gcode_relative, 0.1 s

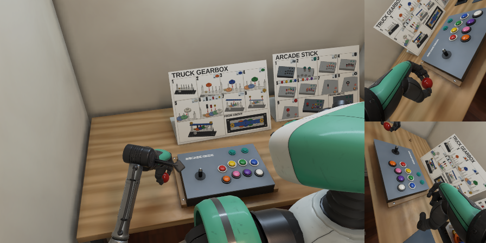R 420 -147 126, 1 1 -100, 76 65 1, 29, tips 16 17 107, 16 77 107, 6 44 75, -10 40 66, -21 39 60. L 413 279 99, -1 2 -100, -87 48 2, 26, tips 15 -28 124, 24 -69 125, 5 -68 124, -10 -41 57, -22 -41 52. Base. Camera -159 308 789, 77 -13 -63, -18 -98 -2

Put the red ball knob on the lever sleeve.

T1 G91 G1 X0.0 Y0.0 Z0.0 A0.0 B0.0 C0.0 S28.6
T2 G91 G1 X2.3 Y-20.8 Z8.3 A0.2 B-0.4 C-1.6 S10.9
T2 M100 (middle) 1.0 -0.1 0.8
T2 M100 (ring) -0.9 -1.5 -1.0
T2 M100 (little) -0.6 -1.7 -1.5
